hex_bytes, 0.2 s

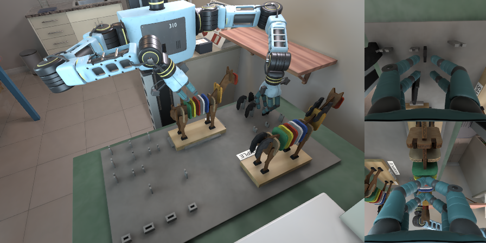R 3 393 559, 48 85 22, -41 0 91, 0, tips 18 -3 129, 19 6 129, -19 4 130, -19 -5 129. L 337 557 663, 0 100 0, 38 0 -93, 19, tips 18 18 131, 19 -18 131, -19 -18 131, -19 18 131. Base. Camera 1419, -5 68 73, 100 7 0

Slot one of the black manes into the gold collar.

800800800800800800FFE8008008008008008008008008008008008007FB8007FE800800800E117FF7B38028008447FF8008497FE8007BC7FF800800800
